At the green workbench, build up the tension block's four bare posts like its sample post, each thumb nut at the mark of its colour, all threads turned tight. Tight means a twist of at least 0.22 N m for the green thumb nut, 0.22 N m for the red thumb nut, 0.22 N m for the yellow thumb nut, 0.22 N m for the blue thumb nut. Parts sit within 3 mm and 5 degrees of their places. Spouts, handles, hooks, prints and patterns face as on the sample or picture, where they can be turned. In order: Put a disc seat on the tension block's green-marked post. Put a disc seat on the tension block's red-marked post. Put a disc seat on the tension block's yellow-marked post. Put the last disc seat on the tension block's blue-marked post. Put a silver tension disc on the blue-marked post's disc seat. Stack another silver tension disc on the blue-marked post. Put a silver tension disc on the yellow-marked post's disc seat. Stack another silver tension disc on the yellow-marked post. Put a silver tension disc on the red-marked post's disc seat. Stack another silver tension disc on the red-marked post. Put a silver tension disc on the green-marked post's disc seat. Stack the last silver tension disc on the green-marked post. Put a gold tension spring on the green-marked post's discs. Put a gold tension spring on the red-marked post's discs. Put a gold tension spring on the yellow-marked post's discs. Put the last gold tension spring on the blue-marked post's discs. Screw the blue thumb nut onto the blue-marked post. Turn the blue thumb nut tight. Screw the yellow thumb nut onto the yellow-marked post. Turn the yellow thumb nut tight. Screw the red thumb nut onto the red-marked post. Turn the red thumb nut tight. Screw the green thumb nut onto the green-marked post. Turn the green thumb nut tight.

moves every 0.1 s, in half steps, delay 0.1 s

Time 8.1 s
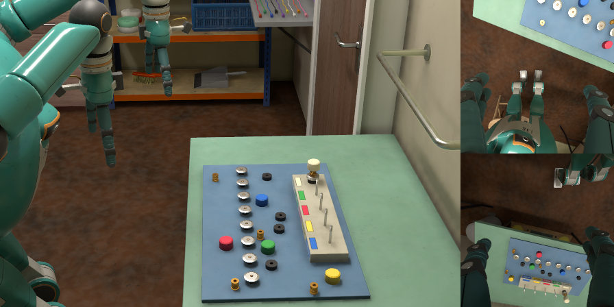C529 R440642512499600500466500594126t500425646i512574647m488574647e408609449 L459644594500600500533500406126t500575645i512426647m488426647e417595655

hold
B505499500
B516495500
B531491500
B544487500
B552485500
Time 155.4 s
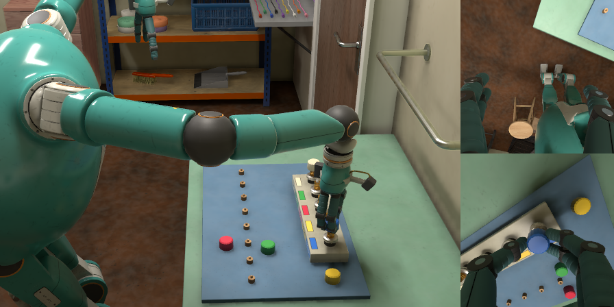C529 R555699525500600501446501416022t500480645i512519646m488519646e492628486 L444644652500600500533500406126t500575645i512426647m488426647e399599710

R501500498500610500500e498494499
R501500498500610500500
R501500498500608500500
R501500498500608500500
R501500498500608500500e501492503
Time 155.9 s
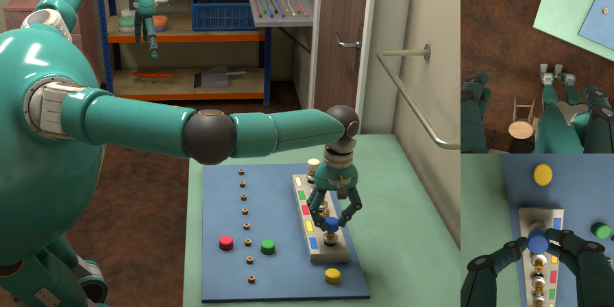C529 R555699525501600500400501502022t500480645i512519647m488519646e492627487 L445644652500600500533500406126t500575645i512426647m488426647e399599710

R501500498500610500500
R499500497500608500500
R499500497500608500500
R499500497500610500500
R499500497500610500500
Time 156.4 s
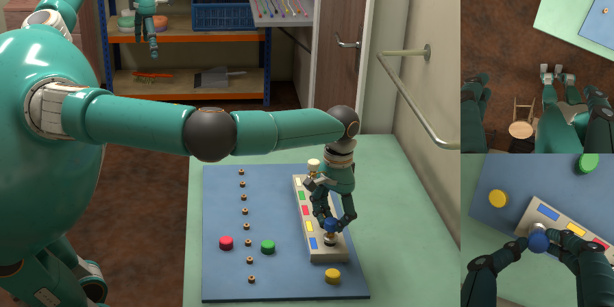C529 R555699525500600500450500587022t500480645i512519647m488519646e492626487 L445644652500600500533500406126t500575645i512426647m488426647e399599710

R498500499500608500500
R498500499500608500500t500512495i500490496m500491497e499490502
R498500499500608500500t500504499i500496499m500497499
R498500499500602500500t500499500i500501500m500501500
R500500500500564500500t500498500i500502500m500502500
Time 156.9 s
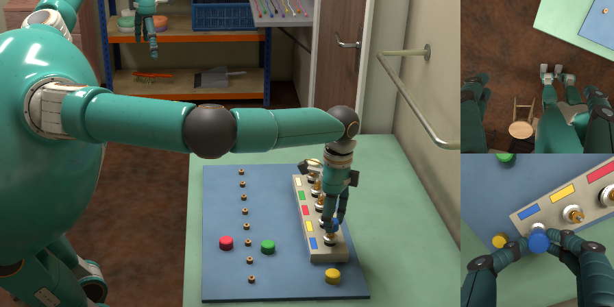C529 R554699525500600500548500588024t500479645i512520647m488520646e492624487 L445644652500600500533500406126t500575645i512426647m488426647e399599710

R500500500t500497500i500503500m500503500
Rt500496500i500504500m500504500
Rt500496500i500505500m500504500
hold
R500500500500492500500i500502500
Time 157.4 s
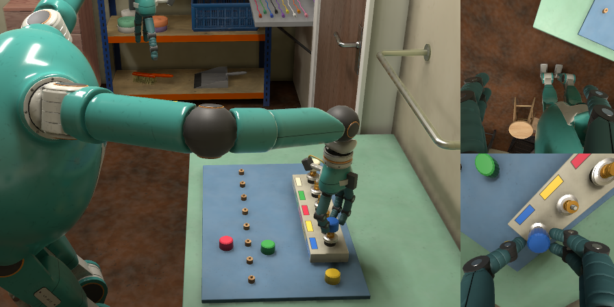C529 R554699524500600500563500577034t500474645i512525647m488525646e492624487 L445644652500600500533500406126t500575645i512426647m488426647e399599710

R500500500500454500500
R500500500500414500500
R500500500500396500500
R502500501500392500500
R502500501500390500500
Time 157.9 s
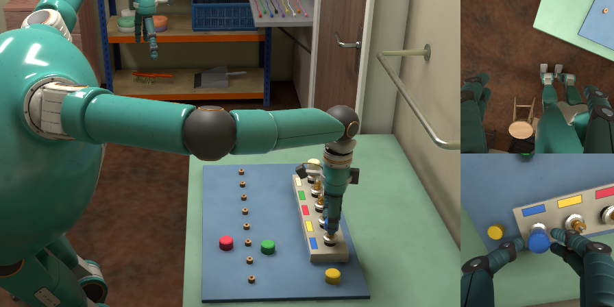C529 R554699524500600500505500600036t500473645i512526647m488526646e492625487 L445644652500600500533500406126t500575645i512426647m488426647e399599710

R502500501500390500500e501498503
R502500501500390500500
R502500501500390500500
R500502500500392500500
R499500502500390500500
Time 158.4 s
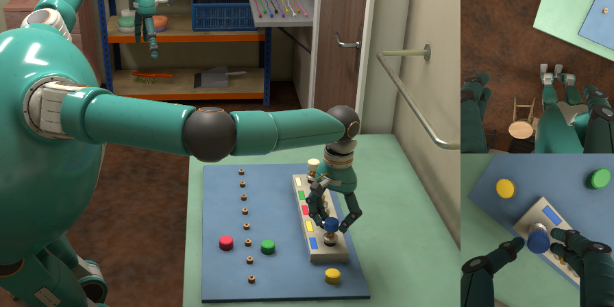C529 R555699525500600500417500555036t500473645i512526647m488526646e492626487 L445644652500600500533500406126t500575645i512426647m488426647e399599710

R499500502498390499500
R499500502500390500500
R499500502500392500500
R500500500501392498500e499496497
R500500500500390500500
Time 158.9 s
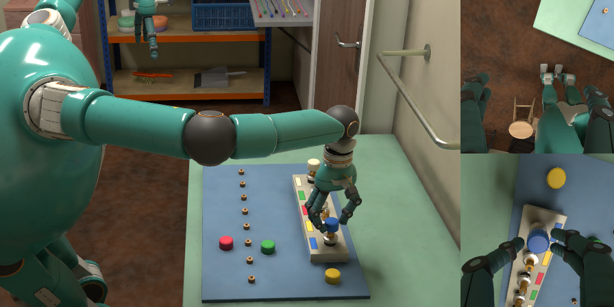C529 R555699525501600500409501457036t500473645i512526647m488526646e492627487 L445644652500600500533500406126t500575645i512426647m488426647e399599710

R499498502500390500500
R497500501500390500500
R498500499500390500500
R498500499500390500500
R499500502500392500500
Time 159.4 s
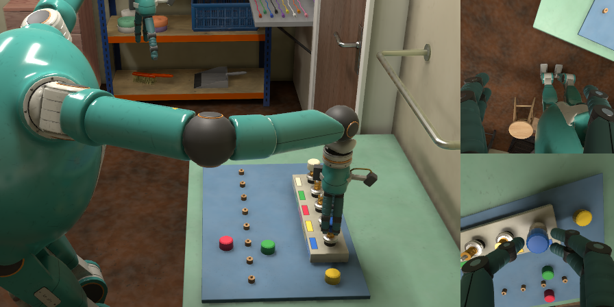C529 R554699525500600501491501400036t500473645i512526647m488526646e492628486 L445644652500600500533500406126t500575645i512426647m488426647e399599710

R498500499500392500500
R498500499500390500500
R498500499500390500500e500496500
R500500500500392500500
R501498498500392500500
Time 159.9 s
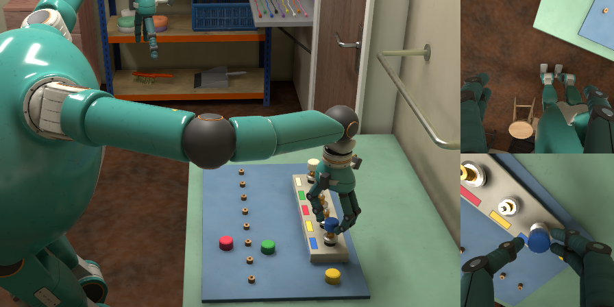C529 R554699525500600501580501440036t500473645i512526647m488526646e492628486 L445644652500600500533500406126t500575645i512426647m488426647e399599710

R499500497500390500500i500499500
R499500497500390500500t500504499i500496499m500497499
R501500498500400500500t500503500i500496500m500497500
R502500501500440500500t500504500i500495500m500496500
R499500502500490500500t500503501i500495501m500496501
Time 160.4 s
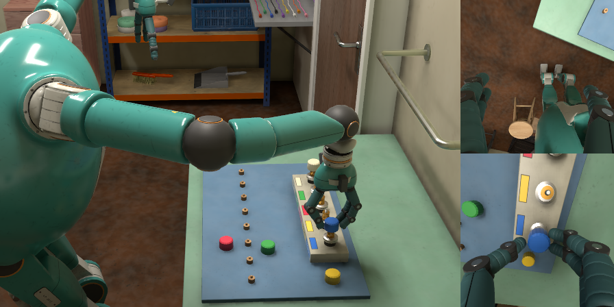C529 R554698525500600500595500531030t500476645i512523647m488524646e492629486 L445644652500600500533500406126t500575645i512426647m488426647e399599710

R500500500500546500500t500504500i500495500m500496500
R500500500500588500500t500504500i500494500m500500501
R500500500500606500500t500503499i500496499m500497499e501492503
R500500500500608500500t500509497i500492497m500492497
R500500500500610500500t500515494i500487495m500486495
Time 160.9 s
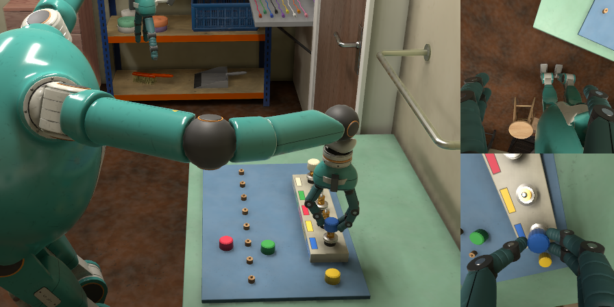C529 R554698525500600501595500470025t500479646i512520648m488522647e492629486 L445644652500600500533500406126t500575645i512426647m488426647e399599710

R500502500500610500500t500517493i500486494
R500500500500608500500i500486495m500487496
R500500500500608500500
R500500500500610500500e500492500
R500498500500610500500
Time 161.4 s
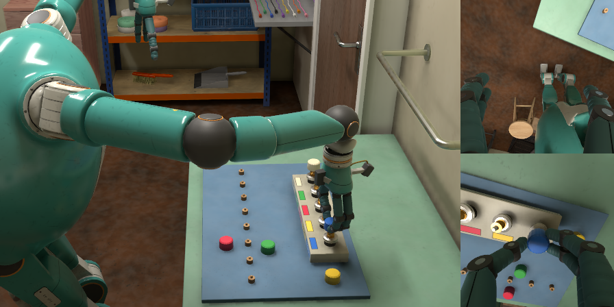C529 R554699525500600501524501403023t500480645i512519647m488520646e492629486 L445644652500600500533500406126t500575645i512426647m488426647e399599710

R500498500500610500500t500515495i500488496m500489497
R500500500500608500500t500517493i500486495m500488496
R500500500500610500500
R500500500500610500500t500514495i500488496m500490497
R500500500500608500500t500516494i500487496m500489497e499492502
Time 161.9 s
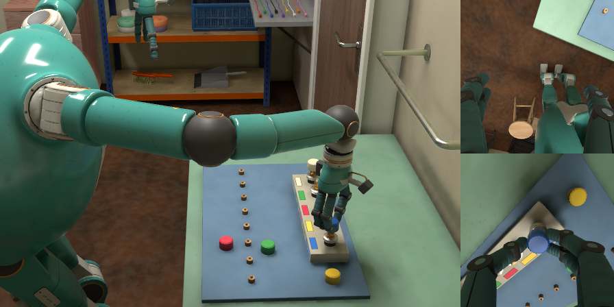C529 R555699525501600500429501429023t500480645i512519647m488520646e492628486 L445644652500600500533500406126t500575645i512426647m488426647e399599710

R500500500500608500500t500517493m500488496
R500498500500608500500
R500500500500610500500t500512496i500490497m500492498
R500500500500610500500m500491498
R498500499500608500500m500492498
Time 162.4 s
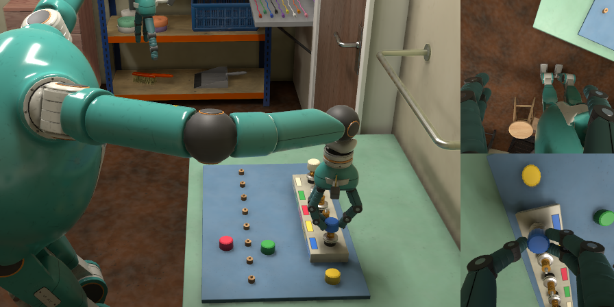C529 R555699525501600500403501523023t500479645i512519647m488520646e492627487 L445644652500600500533500406126t500575645i512426647m488426647e399599710

R498500499500608500500m500491497
R500500500500610500500e499490502
R500500500500610500500t500513495
R498500499500608500500t500515495i500488496m500490497
R498500499500610500500t500512496i500490497m500492498
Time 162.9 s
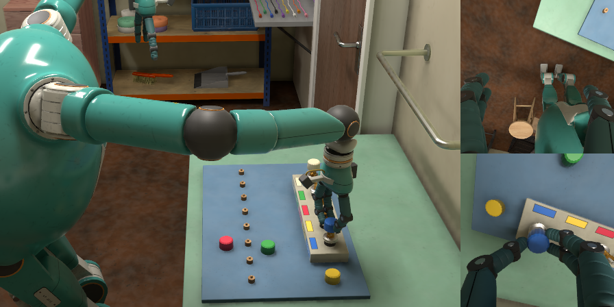C529 R554699525500600500469500595023t500479645i512519647m488520646e492625487 L444644652500600500533500406126t500575645i512426647m488426647e399599710

R498500499500610500500t500510497i500492498m500493498
R500500500500610500500t500503499i500497499m500498499
R500500500500602500500t500499500i500501500m500501500
R500500500500564500500t500498500i500502500m500502500
R500500500t500497500i500503500m500503500
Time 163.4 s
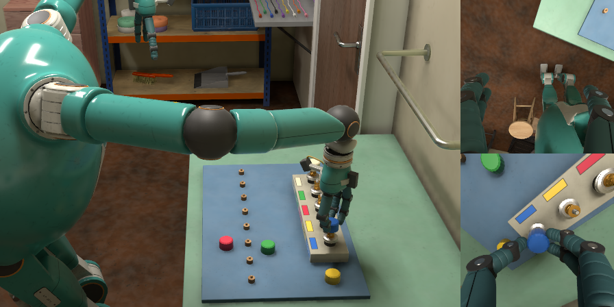C529 R554699525499600500560500580026t500478645i512520647m488521647e492625487 L445644652500600500533500406126t500575645i512426647m488426647e399599710

R500500500500504500500t500496500i500504500m500504500
Rt500496500i500506500m500504500
Ri500504500
R500500500500492500500
R500500500500454500500
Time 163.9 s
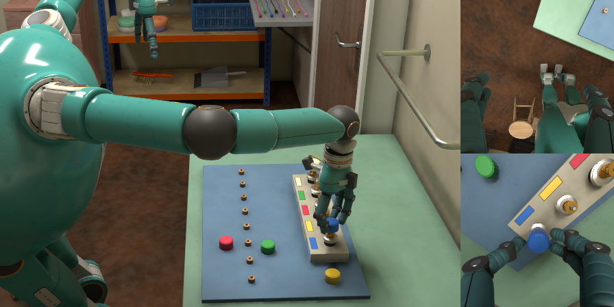C529 R554699525499600500563500577036t500473645i512526647m488526647e492625487 L445644652500600500533500406126t500575645i512426647m488426647e399599710

R500500500500412500500e501496503
R500500500500394500500
R503500499500390500500
R503502499500390500500
R502500501500390500500
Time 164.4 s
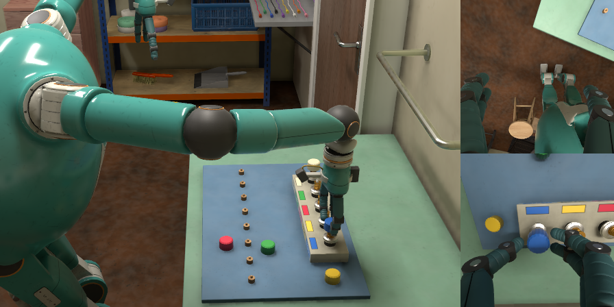C529 R554699525500600500484500599036t500473645i512526647m488526647e492625487 L445644652500600500533500406126t500575645i512426647m488426647e399599710

R500500500500392500500
R499500502500390500500
R500500500500390500500
R502500501500392500500
R502500501501392498500e502496501
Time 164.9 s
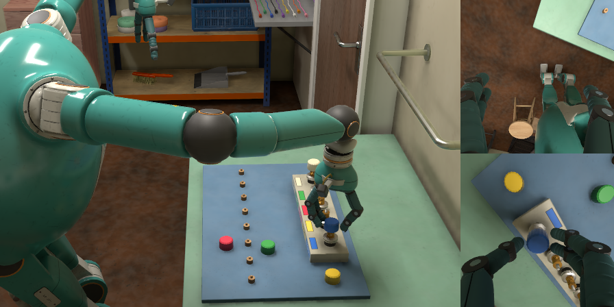C529 R555699525500600500407500537036t500473645i512526647m488526647e492627487 L445644652500600500533500406126t500575645i512426647m488426647e399599710

R499500502501390498500
R499500502500390500500
R499500502500390500500
R499500502500390500500
R498500499500390500500
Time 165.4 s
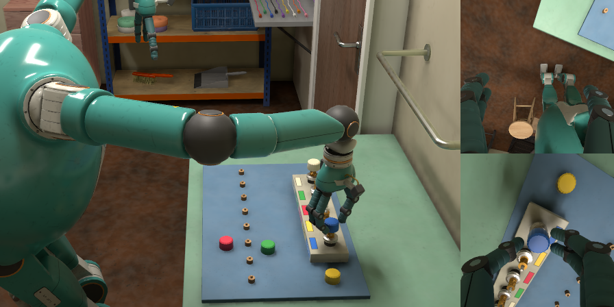C529 R555699525501600501420501440036t500473645i512526647m488526647e492627487 L445644652500600500533500406126t500575645i512426647m488426647e399599710

R498500499500390500500
R498500499500390500500
R499500502500390500500
R499502502500392500500e498500499
R498500499500392500500
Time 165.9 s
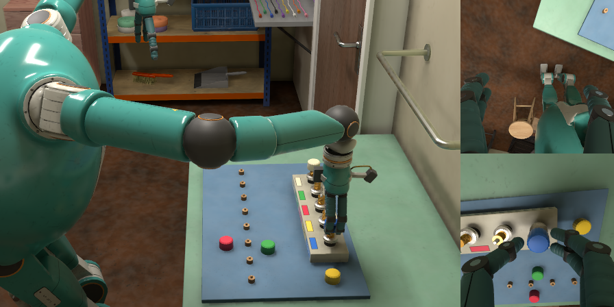C529 R554699525500600501511501401036t500473645i512526647m488526647e492629486 L445644652500600500533500406126t500575645i512426647m488426647e399599710

R499498497500390500500
R499500497500390500500
R498502499500390500500
R498500499500390500500e500498500
R500500500500390500500i500498499
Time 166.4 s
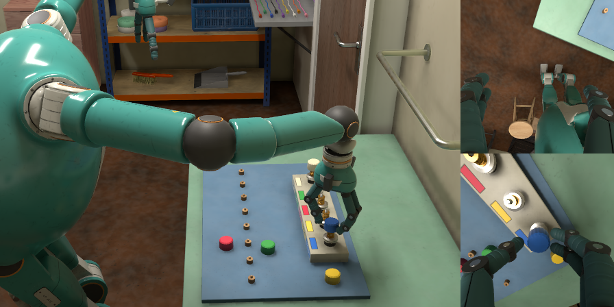C529 R554699525499600500591501458036t500473645i512526647m488526647e492629486 L445644652500600500533500406126t500575645i512426647m488426647e399599710

R501500498500390500500t500504499i500496499m500497499
R501502498500398500500t500503500i500496500m500496500
R500498500502440501500t500505500i500495500m500495500
R500498500500490500500i500495500m500496500
R500500500500544500500t500504500i500495500m500495500
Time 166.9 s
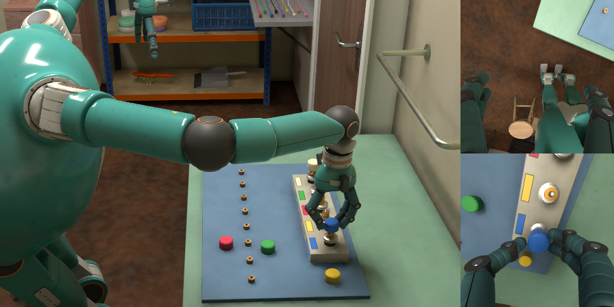C529 R554699525499600501594500533028t500477645i512522647m488522647e492630486 L445644652500600500533500406126t500575645i512426647m488426647e399599710

R500500500500584500500t500504500i500499500m500501500
R500500500500602500500t500507498i500494498m500494498e498492499
R500500500500604500500t500520492i500484494m500484495
R500500500500604500500t500530484i500474489m500475490
R500500500500604500500
